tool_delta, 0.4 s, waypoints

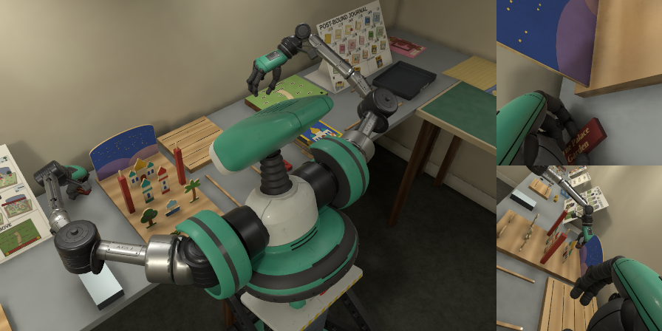R 41 732 1137, -22 97 -11, -87 -25 -43, 35, tips 15 22 124, 24 72 125, 6 72 125, -10 40 66, -21 39 60. L -573 995 937, -22 97 7, -25 1 -97, 10, tips 18 -29 106, 18 -64 107, 7 -43 66, -9 -41 58, -21 -40 52. Base. Camera 992, 0 68 73, 100 0 0

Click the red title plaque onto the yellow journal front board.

R499501500500500500501t500500500i500501500r500500500l501500499 L497502491499500499490t500496498i501508498m500499497r499499499l500499499 B500500500
